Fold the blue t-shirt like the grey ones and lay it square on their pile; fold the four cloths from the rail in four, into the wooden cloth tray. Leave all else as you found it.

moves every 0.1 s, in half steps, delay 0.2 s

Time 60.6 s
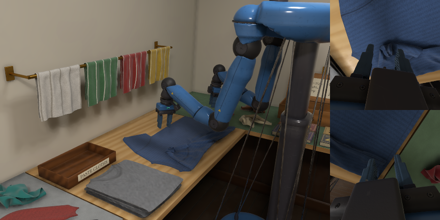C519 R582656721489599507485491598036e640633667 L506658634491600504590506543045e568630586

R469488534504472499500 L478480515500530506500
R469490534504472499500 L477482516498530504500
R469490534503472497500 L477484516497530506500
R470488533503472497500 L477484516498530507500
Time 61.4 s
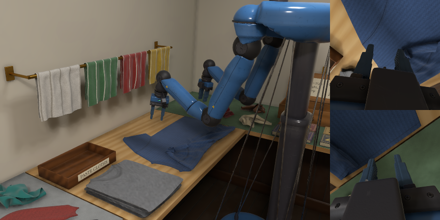C519 R569652737489599507444488582036e626629682 L495649642485598509599515498045e561626592

R467494536504472499500 L472490517497530506500
R469494534504472499500 L472490517497530506500
R475496526504478499500 L480494513498524504500
R482496516501484499500 L486496508500516503500
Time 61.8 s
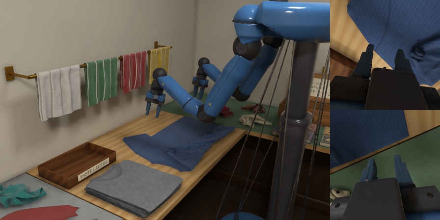C519 R561650744489599507427487567036e619625688 L489647645484598510595518475045e556624595

R491498508 L493498504500508503500
R497498503501498501500
hold
L500498500
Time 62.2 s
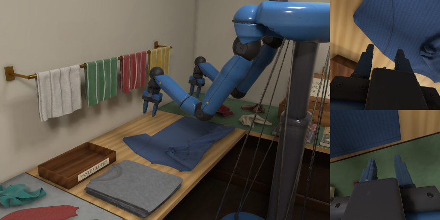C519 R557650748489599507419487557036e616622692 L486646648483598511590520462045e554622597

L500500500
R500506500e500508500 L500508500e499508501
R500520500e500520500 L500520500e499520501
R500534500e500534500 L500534500e500534500
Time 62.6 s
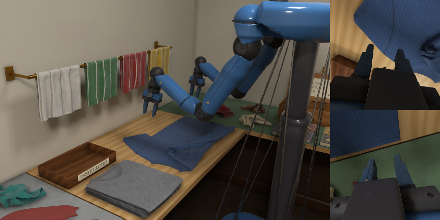C519 R557650748488599508419486557036e616622692 L486646648482598511590521462045e554622597

R500546500e501542499 L500546500e501542499
R500552500e503544497 L500552500e501544499
R500546500e501542499 L500544500e500542500
R501542499e500542500 L501540499e500540500
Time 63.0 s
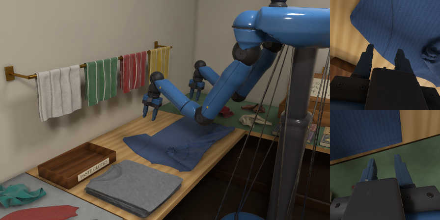C519 R557657748488599508419486557036e616629692 L486653648482598511590521462045e554629597

R501538499e500540500 L501538499e500540500
R500536500e499540501 L500538500e499540501
R500540500e499540501 L500540500e499540501
R500540500e500540500 L500540500e500540500
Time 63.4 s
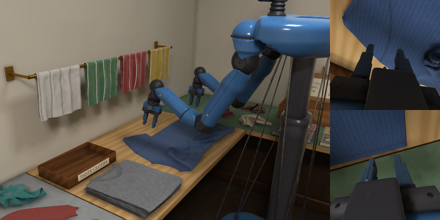C519 R557667748488599508419486557036e616639691 L486663648482598511590521462045e554638596

R500538500e500540500 L500538500e500540500
R500534500e499540501 L500534500e499540501
R501524499e496536504 L501524499e496536504
R501510499 L501512499
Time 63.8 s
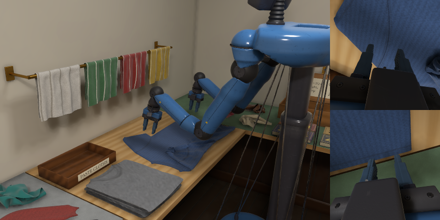C519 R557676748488599508419486557036e616647691 L486672648482598511590521462045e554647597

R500502500 L500502500
hold
hold
hold
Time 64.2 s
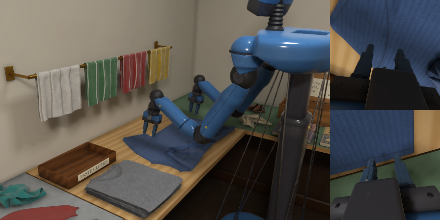C519 R557679748488599508419486557036e616652692 L486675648482598511590521462045e554652597

R496502504499498499500 L488502508499502499500
R488502508499498496500 L472504517499506499500
R481504512497498494500 L456508527497508497500
R475508515496498493500 L446510533496510498500
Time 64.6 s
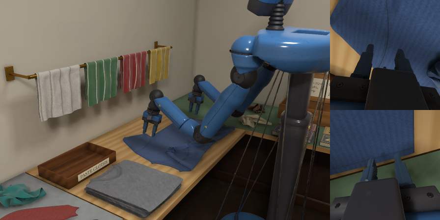C519 R557680749489599507419486556036e616652692 L485676648483598511590520462045e553651598

R475506517495498491500 L442508537496512498500
R475504517495498491500 L440508539496512498500
R475506517496498493500 L441508536496510498500
R475506515496498493500 L442508534497510497500
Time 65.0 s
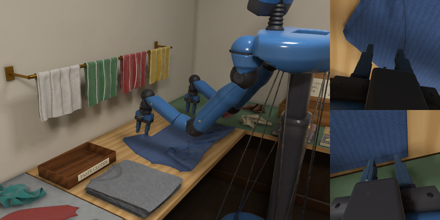C519 R552681752494600504417493555036e610647697 L474678655486599509587517454045e543644604

R480504513496498496500 L454504529499508499500
R486502508497498497500 L467502520497506500500
R494500503 L484502509
hold
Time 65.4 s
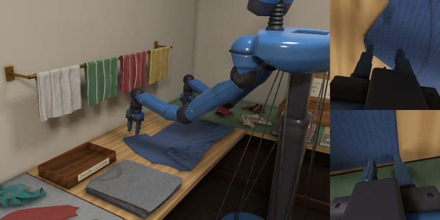C519 R546682756499600500416499554036e604641702 L462680663489599508584514448045e532631611

L501498499501500501500
L500498500
R500500500
R498504504 L491504502
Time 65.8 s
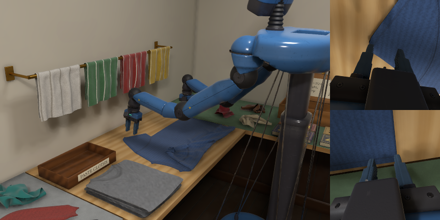C519 R546682756500600500416500554036e603640702 L460680664489599507583513446045e531628613

R497508506 L483510502
R497512506 L476516503
R498518504 L474524505503500500500
R500526503 L480528505
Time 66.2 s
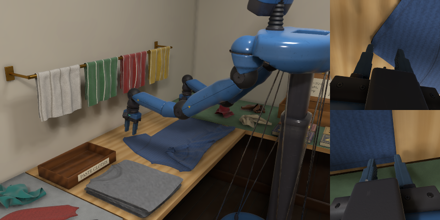C519 R545683757500600500416500554036e602640703 L458681665488599507583514446045e529626613

R500528503 L487530504
R501524501 L491524502
R500520500 L497518500
L500510500
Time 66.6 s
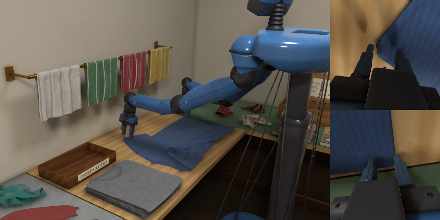C519 R545689757500600500416500554036e602640703 L453687666489599508583514446045e525619615

L500504500
R501500499
hold
hold
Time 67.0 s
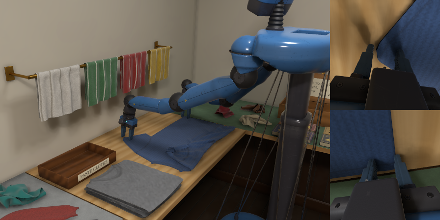C519 R545691758500600500416500554036e603640703 L453690666488599508583514446045e524617616

hold
R500500500
R500504500 L500502500
R500506500 L500504500
R500508500
L499502501
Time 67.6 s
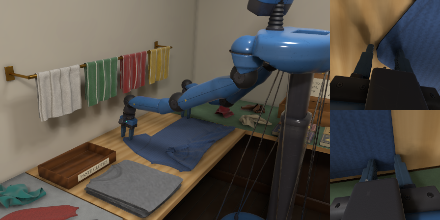C519 R545692757500600500416500554036e603640703 L453690666488599508583514446045e524617616

L499504501
L499504501
hold
L499506501
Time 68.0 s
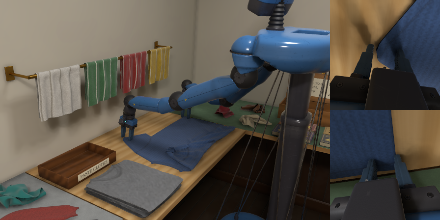C519 R545692757500600500416500554036e603640703 L453690666488599508583514446045e523616616

hold
hold
R500508500500502500490 L500506500500500500460
R500508500500502500490 L500506500500500500460
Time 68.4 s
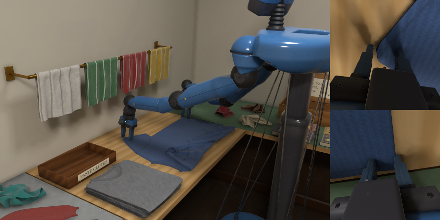C519 R545692757500600500416500554036e602640703 L453691666489599508583514446045e523615616

R500508500500500500490 L499506501500500500460
hold
R500508500500500500490 L499504501501500501490
R500508500500500500490 L499502501501500501491
